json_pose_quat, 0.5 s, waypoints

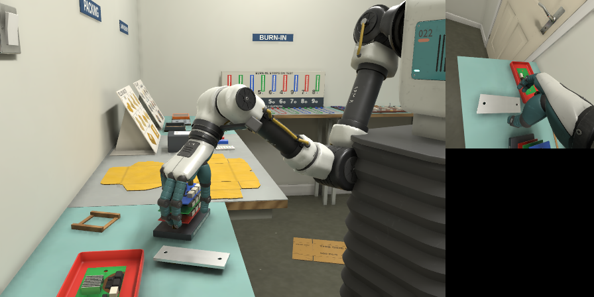R 513 -152 905, 1 1 -100, 90 44 1, 67, tips 15 6 125, 24 87 125, 6 88 125, -10 40 66, -21 39 59. Base. Camera 757 500 1190, -42 -88 -22, -90 43 0
{"arm": {"position": [0.513, -0.152, 0.905], "rotation": [0.002, 0.530, 0.848, 0.005], "gripper": 0.067, "thumb": [0.015, 0.006, 0.125], "index": [0.024, 0.087, 0.125], "middle": [0.006, 0.088, 0.125], "ring": [-0.010, 0.040, 0.066], "little": [-0.021, 0.039, 0.059]}, "base": [0.000, 0.000, 0.000]}

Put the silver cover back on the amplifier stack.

{"arm": {"position": [0.515, -0.140, 0.849], "rotation": [0.001, 0.330, 0.944, 0.012], "middle": [0.006, 0.087, 0.125], "little": [-0.022, 0.039, 0.059]}}
